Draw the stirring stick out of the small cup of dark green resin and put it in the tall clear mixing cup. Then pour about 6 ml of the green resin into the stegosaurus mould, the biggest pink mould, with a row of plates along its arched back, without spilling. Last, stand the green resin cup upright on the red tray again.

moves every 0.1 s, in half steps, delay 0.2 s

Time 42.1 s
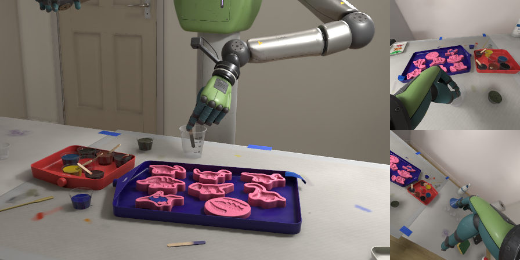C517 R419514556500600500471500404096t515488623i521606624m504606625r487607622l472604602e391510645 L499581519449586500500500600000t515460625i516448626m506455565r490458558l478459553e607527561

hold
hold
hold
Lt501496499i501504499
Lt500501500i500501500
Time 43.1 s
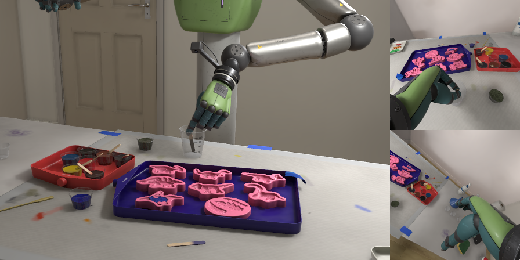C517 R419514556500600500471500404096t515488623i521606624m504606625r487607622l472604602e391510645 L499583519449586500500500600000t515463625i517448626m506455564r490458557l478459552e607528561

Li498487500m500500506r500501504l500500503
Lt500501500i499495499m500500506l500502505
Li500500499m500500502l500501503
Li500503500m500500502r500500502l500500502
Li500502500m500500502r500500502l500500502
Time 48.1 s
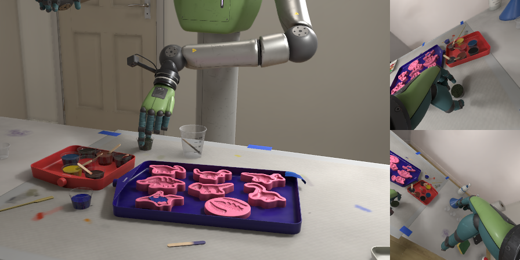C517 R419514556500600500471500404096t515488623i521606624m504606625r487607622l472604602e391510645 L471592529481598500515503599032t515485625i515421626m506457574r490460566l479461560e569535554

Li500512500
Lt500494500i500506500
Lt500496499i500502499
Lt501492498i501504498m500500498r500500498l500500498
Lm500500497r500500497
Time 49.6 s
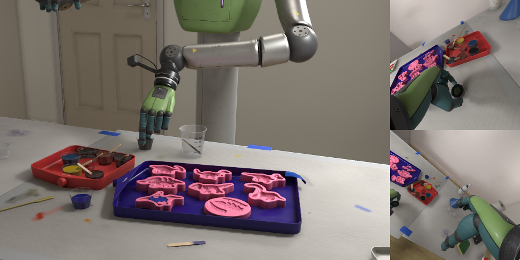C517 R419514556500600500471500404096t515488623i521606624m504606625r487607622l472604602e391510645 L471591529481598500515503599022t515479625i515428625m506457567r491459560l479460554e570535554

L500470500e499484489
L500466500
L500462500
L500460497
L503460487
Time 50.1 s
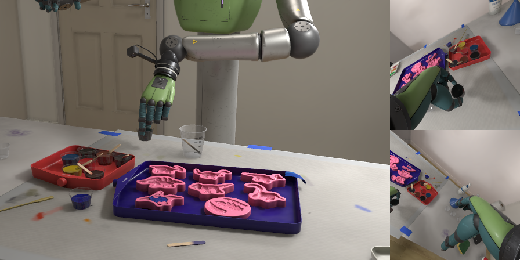C517 R419514556500600500471500404096t515488623i521606624m504606625r487607622l472604602e391510645 L471583528481598500515503599022t515479625i515428625m506456567r490458559l478459554e570531552

L508464471500504500500
L515478450500508500500
L519494435500510500500
L521498429500510500500e522474489
L521500429500510500500
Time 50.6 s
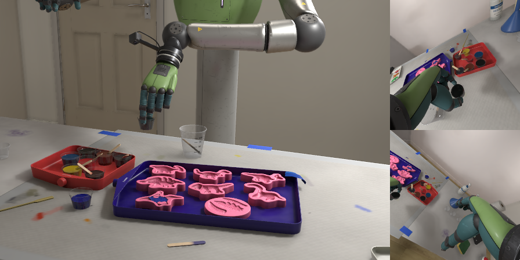C517 R419514556500600500471500404096t515488623i521606624m504606625r487607622l472604602e391510645 L474576516482598501521503598022t515479625i515428625m506456567r490458559l478459554e574527549

L521500429500510500500
L521500429500510500500
L522500428500510500500
L521500429500510500500
L521500429499510502500
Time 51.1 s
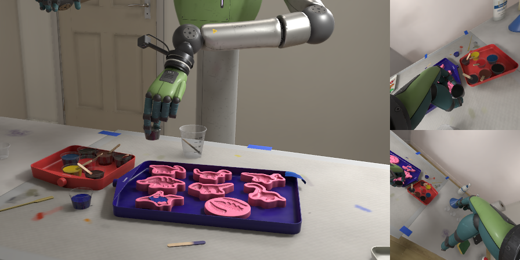C517 R419514556499600500471500404096t515488623i521606624m504606625r487607622l472604602e391510645 L479576499482598503529502596022t515479625i515428625m506456567r490458559l478459554e577521547

L521500429499510502500
L520502431500510500500
L518506433500512500500e482484491
L518514440500512500500e479488494
L515518446500510500500
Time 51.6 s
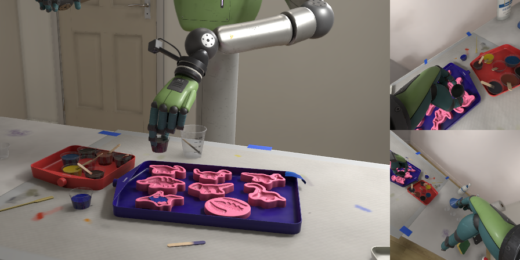C517 R419514556499600500471500404096t515488623i521606624m504606625r487607622l472604602e391510645 L485577478482598505540502591022t515479625i515428625m506456567r490458559l478459554e575517545

L515522453498508499500
L513522459497508500500
L509518469499506502500
L506514479500504500500
hold
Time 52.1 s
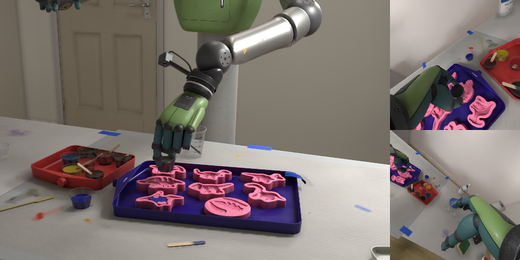C517 R419514556499600500471500404096t515488623i521606624m504606625r487607622l472604602e391510645 L487582467482598506547503588022t515479625i515428625m506456567r490458559l478459554e567518544

hold
hold
hold
hold
hold
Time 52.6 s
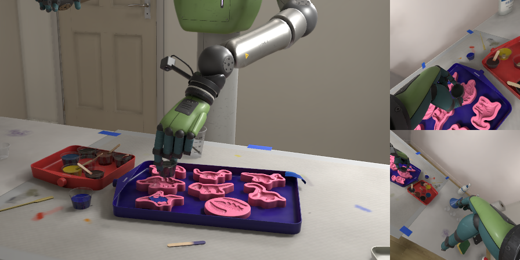C517 R419514556500600500471500404096t515488623i521606624m504606625r487607622l472604602e391510645 L488583466483598506547503588022t515479625i515428625m506456567r490458559l478459554e565518545

hold
hold
hold
hold
L498500499497500495500
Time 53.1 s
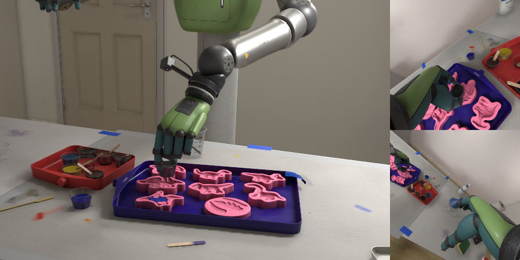C517 R419514556500600500471500404096t515488623i521606624m504606625r487607622l472604602e391510645 L488583466483598506547503588022t515479625i515428625m506456567r490458559l478459554e565518545

L498500499494502488500
L497500500491502482500
L498500499489500478500
L497502500487500474500
L493502502486500473500
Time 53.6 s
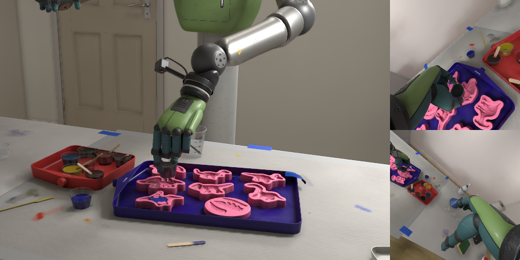C517 R419514556499600500471500404096t515488623i521606624m504606625r487607622l472604602e391510645 L488583465498600499548502588022t515479625i515428625m506456567r490458559l478459554e563516544

L493500502486500476500
L495500503488500477500
L495502503489500481500
L496500502491500485500
L497500500493500487500e483490499
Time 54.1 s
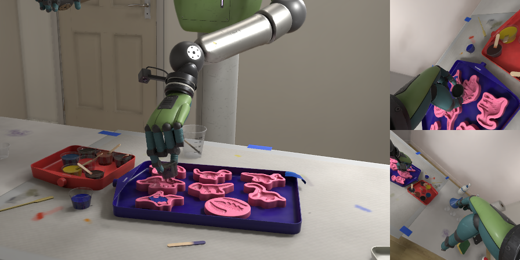C517 R419514556499600500471500404096t515488623i521606624m504606625r487607622l472604602e391510645 L487584466516598488549503587022t515479625i515428625m506456567r490458559l478459554e557515544

L496500502494500488500
L496498502494500488500
L496500502493500487500
L496500502493500487500
L496500502494500488500
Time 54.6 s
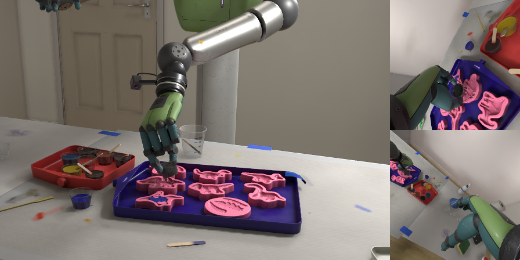C517 R419514556499600500471500404096t515488623i521606624m504606625r487607622l472604602e391510645 L487584466528594481549503587022t515479625i515428625m506456567r490458559l478459554e552514544

L496500502494500488500
L496500502493500487500
L496500502493500487500
L496500502493500487500
L499500502493500487500
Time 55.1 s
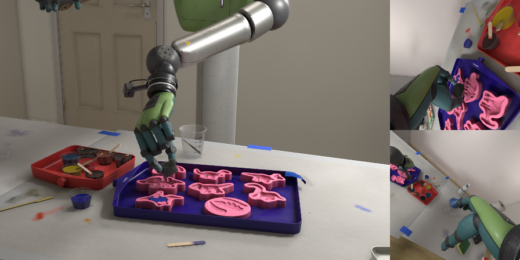C517 R419514556499600500471500404096t515488623i521606624m504606625r487607622l472604602e391510645 L486583466540589476549502587022t515479625i515428625m506456567r490458559l478459554e547514545

L497500503493500487500
L496500502493500489500
L497500500495500491500
hold
hold
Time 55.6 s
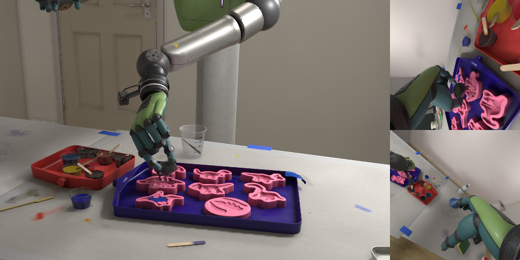C517 R419514556499600500471500404096t515488623i521606624m504606625r487607622l472604602e391510645 L486583466549582470549502587022t515479625i515428625m506456567r490458559l478459554e542514547

L500500500
hold
hold
hold
hold
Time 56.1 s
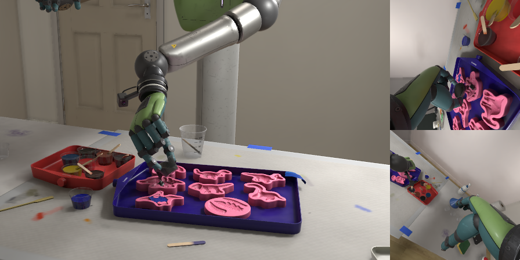C517 R419514556500600500471500404096t515488623i521606624m504606625r487607622l472604602e391510645 L486583466550581470549502587022t515479625i515428625m506456567r490458559l478459554e541514547

hold
hold
hold
hold
hold
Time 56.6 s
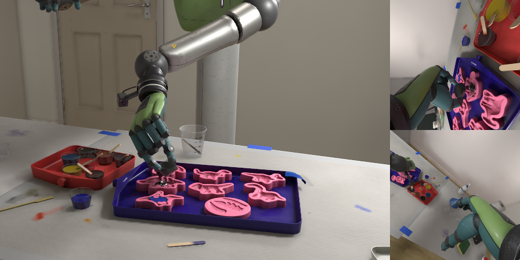C517 R419514556500600500471500404096t515488623i521606624m504606625r487607622l472604602e391510645 L486583466550582470549502587022t515479625i515428625m506456567r490458559l478459554e541514547

hold
hold
hold
hold
L503500500503500505500
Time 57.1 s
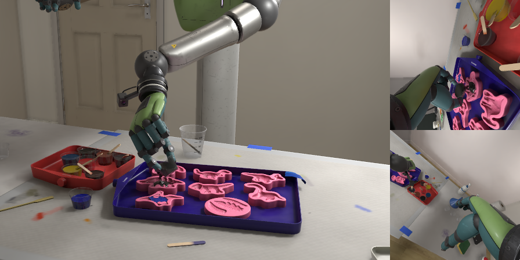C517 R419514556500600500471500404096t515488623i521606624m504606625r487607622l472604602e391510645 L486583466550582470549502587022t515479625i515428625m506456567r490458559l478459554e541514547

L504500498506500512500
L505500497511500519500
L505500497514500524500
L508498496514500527500
L508500496513500528500
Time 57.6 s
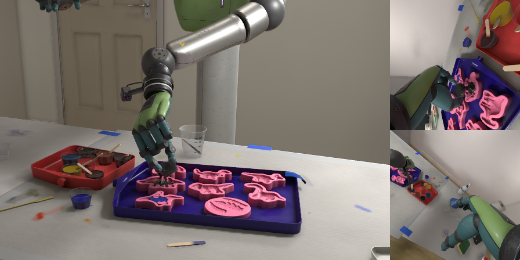C517 R419514556500600500471500404096t515488623i521606624m504606625r487607622l472604602e391510645 L486583466538589476549502587022t515479625i515428625m506456567r490458559l478459554e547514545

L507500498514500527500
L507500498514500524500e532496495
L505500497509500520500
L504498495507500513500
L501500498505500507500
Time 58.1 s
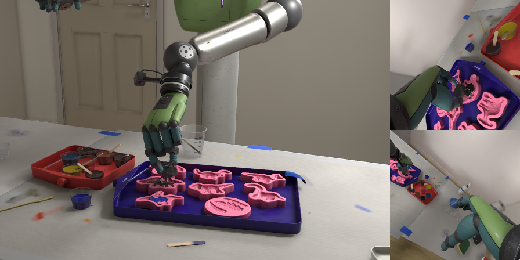C517 R419514556500600500471500404096t515488623i521606624m504606625r487607622l472604602e391510645 L488584466515598488549503587022t515479625i515428625m506456567r490458559l478459554e557514544

hold
hold
hold
Lt499493499
hold
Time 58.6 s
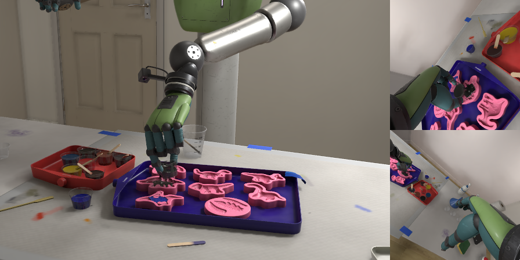C517 R419514556500600500471500404096t515488623i521606624m504606625r487607622l472604602e391510645 L487584465513599490549502587022t515479625i515428625m506456567r490458559l478459554e558514544

hold
hold
hold
hold
hold
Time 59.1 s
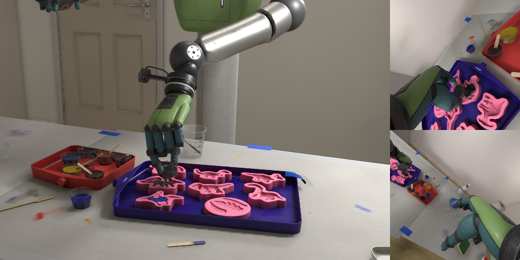C517 R419514556500600500471500404096t515488623i521606624m504606625r487607622l472604602e391510645 L488584465513599490549502587022t514479624i515428625m506456567r490458559l478459554e558514544

Lt502493499
L502500501502500507500
L503500500507500513500
L507500498512500520500
L504500498513500526500
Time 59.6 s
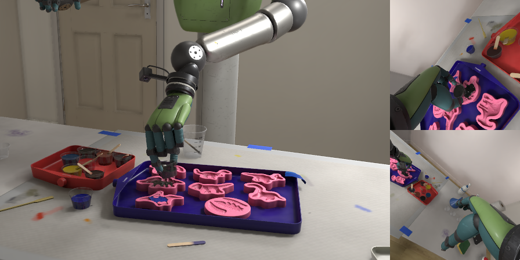C517 R419514556500600500471500404096t515488623i521606624m504606625r487607622l472604602e391510645 L488584466509599492548503587022t515479625i515428625m506456567r490458559l478459554e559515544

L505500497514500527500
L505500497513500526500
L504500498511500522500
L504500498509500515500
hold
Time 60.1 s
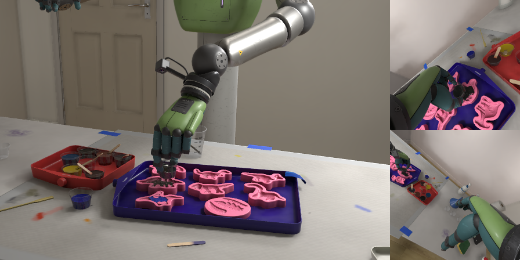C517 R419514556500600500471500404096t515488623i521606624m504606625r487607622l472604602e391510645 L488583465486599505548503588022t515479625i515428625m506456567r490458559l478459554e564518544

L500500500500500503500
hold
hold
hold
hold
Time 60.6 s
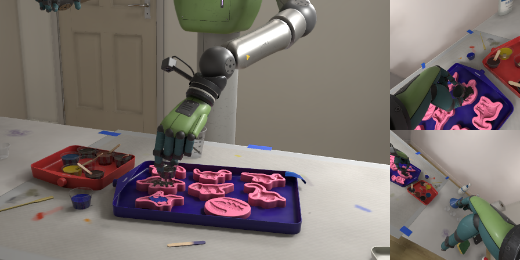C517 R419514556500600500471500404096t515488623i521606624m504606625r487607622l472604602e391510645 L488583465482598506548503588022t515479625i515428625m506456567r490458559l478459554e565518545

hold
hold
hold
hold
hold
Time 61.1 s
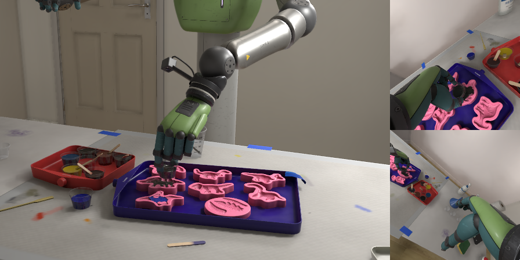C517 R419514556500600500471500404096t515488623i521606624m504606625r487607622l472604602e391510645 L488583465482598506548503588022t515479625i515428625m506456567r490458559l478459554e565518545

hold
hold
L492494504500496500500
L482486509500492500500
L472478516500488500500
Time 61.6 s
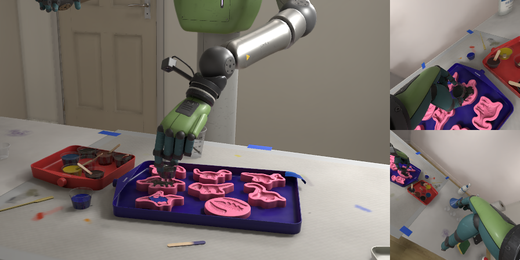C517 R419514556500600500471500404096t515488623i521606624m504606625r487607622l472604602e391510645 L488583465482598506547503588022t515479625i515428625m506456567r490458559l478459554e565518545

L465474521500484500500
L456472526500480500500e487484494
L451476530500474500500
L448482530500470500500
L445490530500466500500
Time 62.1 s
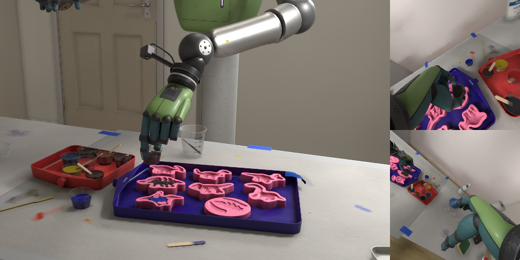C517 R419514556500600500471500404096t515488623i521606624m504606625r487607622l472604602e391510645 L477576472482598503531503595022t515479625i515428625m506456567r490458559l478459554e563515544

L445496530500464500500
L446500531500464500500
L448502530500464500500
L448504530500466500500
L460512524500472500500
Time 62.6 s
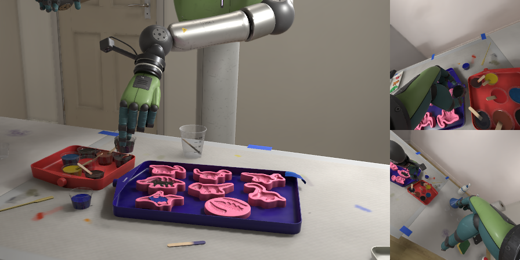C517 R419514556499600500471500404096t515488623i521606624m504606625r487607622l472604602e391510645 L463575480481598497498503600022t515479625i515428625m506456567r490458559l478459554e547517546

L472524516500480500500
L485536509e462506515
L495540503500496497500
L499538502
L499536502500500500500
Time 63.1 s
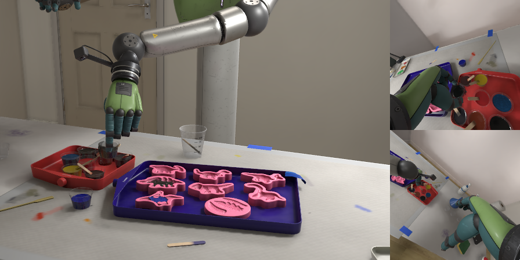C517 R419514556499600500471500404096t515488623i521606624m504606625r487607622l472604602e391510645 L456584484483598494482503598022t515479625i515428625m506456567r490458559l478459554e535519551

L500528500
L502522501
L500516500
L500514500
L500508500
